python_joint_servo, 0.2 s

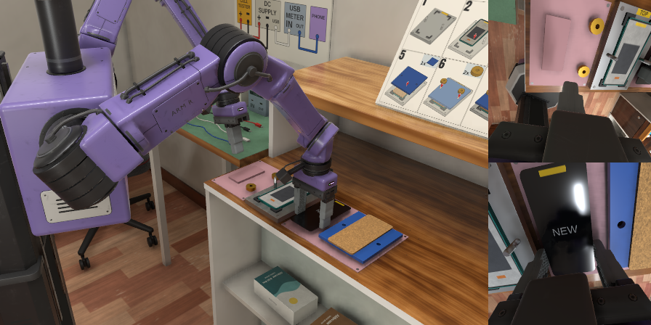R joints 121 -14 20 77 -1 -51 21, 540 -34 25, 0 0 -100, 43 -90 0, 68. L joints 156 21 4 129 -8 -26 40, 418 207 105, 12 -25 -96, 41 -87 28, 0. Torso joints 699. Base. Camera 154 -894 654, 22 86 -46, 97 -26 -2
right.servo_j([2.110, -0.243, 0.353, 1.350, -0.023, -0.896, 0.367])
right.gripper.move(0.068)
left.servo_j([2.726, 0.360, 0.079, 2.251, -0.141, -0.451, 0.698])
left.gripper.move(0.000)
torso.move(0.699)
base.move(0.000, 0.000, 0.000)

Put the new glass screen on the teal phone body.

right.servo_j([2.184, -0.233, 0.381, 1.383, 0.003, -0.944, 0.385])
right.gripper.move(0.064)
left.servo_j([2.728, 0.360, 0.078, 2.253, -0.141, -0.449, 0.697])
